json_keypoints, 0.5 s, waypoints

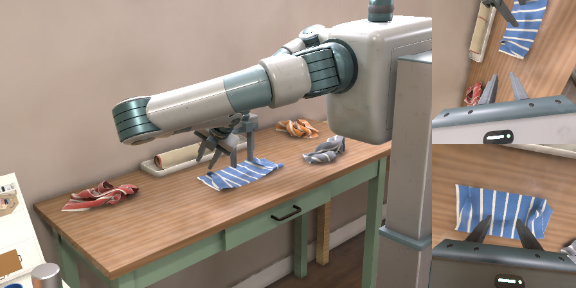R 585 16 913, 0 0 -100, -1 -100 0, 71. L 500 250 1004, 61 -13 -78, -74 -44 -50, 34. Base. Camera -718 1181 1622, 73 -59 -34, -64 -77 -4
{"right": {"points": [585.6, 16.9, 1032.6, 585.8, 61.7, 912.5, 585.0, -28.9, 912.8]}, "left": {"points": [427.6, 265.2, 1097.8, 480.2, 237.6, 990.0, 520.7, 261.7, 1017.4]}, "base": [0.0, 0.0, 0.000]}

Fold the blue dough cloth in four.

{"right": {"points": [584.4, 17.3, 993.6, 585.2, 62.7, 873.6, 584.5, -27.9, 873.5]}, "left": {"points": [427.8, 264.8, 1098.0, 480.3, 237.2, 990.1, 520.8, 261.4, 1017.4]}}
